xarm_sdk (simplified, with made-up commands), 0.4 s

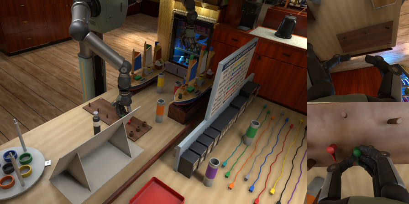R 528 -422 851, 0 0 -100, -99 10 0, 0, tips 0 -10 144, 23 11 147, 0 7 146, -23 6 146. L 581 291 1070, 0 0 -100, -91 43 0, 32, tips 0 26 129, 23 -103 129, 0 -24 131, -23 -103 129. Base. Camera 1187 -1312 1726, -38 72 -57, 86 51 7
right.set_servo_cartesian([527.7, -422.0, 850.9, 179.9, 0.0, -95.8])
right.set_gripper_position(0)
right.move_thumb(0.0, -10.5, 144.2)
right.move_index(23.0, 11.2, 146.6)
right.move_middle(0.0, 6.8, 146.1)
right.move_ring(-23.0, 5.6, 146.4)
left.set_servo_cartesian([581.2, 291.2, 1070.1, -179.9, -0.2, -115.2])
left.set_gripper_position(214)
left.move_thumb(0.0, 25.6, 129.2)
left.move_index(23.0, -102.6, 128.9)
left.move_middle(0.0, -23.9, 130.7)
left.move_ring(-23.0, -102.6, 129.2)
base.move(0.0, 0.0, 0.0)

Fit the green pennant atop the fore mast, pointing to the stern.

right.set_servo_cartesian([528.0, -421.6, 864.7, 179.9, 0.0, -95.8])
right.move_thumb(0.0, -4.0, 141.1)
right.move_index(23.0, 6.1, 144.9)
right.move_middle(0.0, 2.8, 144.2)
right.move_ring(-23.0, 1.6, 145.3)
left.set_servo_cartesian([581.1, 291.3, 1070.1, -179.9, -0.2, -115.2])
left.set_gripper_position(215)
left.move_thumb(0.0, 25.9, 129.5)
left.move_middle(0.0, -23.8, 130.5)
left.move_ring(-23.0, -102.7, 129.4)
base.move(-0.1, -0.1, 0.0)
